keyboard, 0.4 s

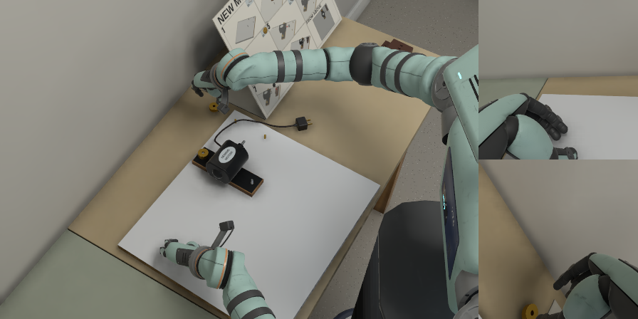R -72 1261 1081, 12 97 19, -86 1 51, 23, tips 13 14 104, 13 64 106, 5 36 63. L -122 1304 702, 0 78 63, 100 2 -3, 20, tips 12 -23 104, 17 -55 105, 3 -56 105. Base. Camera 1336, 0 82 58, 100 0 0

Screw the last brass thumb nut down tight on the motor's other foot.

R> f3 w8 i1 e2 L> z10
